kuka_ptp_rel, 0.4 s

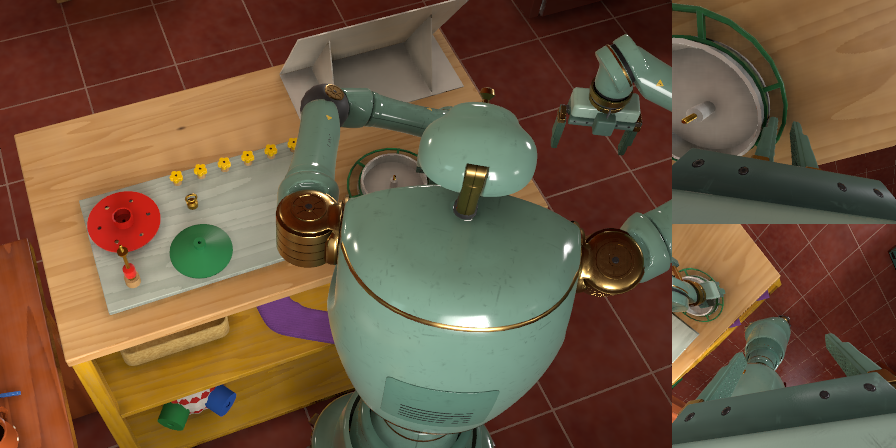R joints 123 57 -82 126 -110 133 -155, 340 -233 1170, 0 -1 -100, 0 -100 1, 110. L joints 89 7 -113 81 106 -74 94, 466 1 813, 1 -4 -100, -4 -100 4, 19. Torso joints 326. Camera -683 128 2393, 54 5 -84, 12 -99 2

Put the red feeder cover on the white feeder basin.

R: PTP_REL {A1 0.17, A2 -0.14, A3 0.02, A4 -0.15, A5 0.03, A6 0.15, A7 -0.07}
L: PTP_REL {A1 7.80, A2 10.23, A3 -1.28, A4 14.90, A5 1.73, A6 -1.02, A7 3.19}
L: GRIP(25.1)
SET_torso({t1 -1.0})
